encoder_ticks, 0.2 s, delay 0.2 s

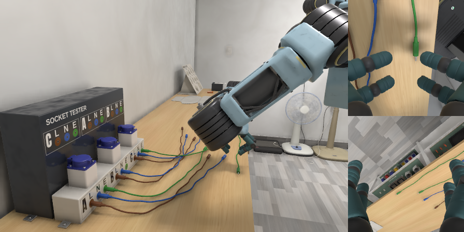R joints 146 69 -121 128 118 -96 -35, 346 -251 358, 0 0 -100, 0 100 0, 112, tips 19 -66 131, 19 66 131, -19 66 131, -19 -66 131. L joints 34 38 -59 117 49 -98 99, 370 123 63, 1 -1 -100, -81 -58 0, 30, tips 19 23 109, 19 -23 109, -19 -23 109, -19 23 109. Torso joints 751. Base. Camera -161 770 416, 78 -57 -26, -59 -81 0
3705,2828,675,3501,3389,951,1653,112,19,-66,131,19,66,131,-19,66,131,-19,-66,131,2436,2484,1372,3376,2602,934,3172,30,19,23,109,19,-23,109,-19,-23,109,-19,23,109,751,0,0,2048

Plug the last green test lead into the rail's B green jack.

3705,2829,675,3500,3390,950,1653,112,19,-66,131,19,66,131,-19,66,131,-19,-66,131,2441,2434,1360,3357,2585,916,3229,30,19,24,109,19,-23,109,-19,-23,109,-19,23,109,751,0,0,2048
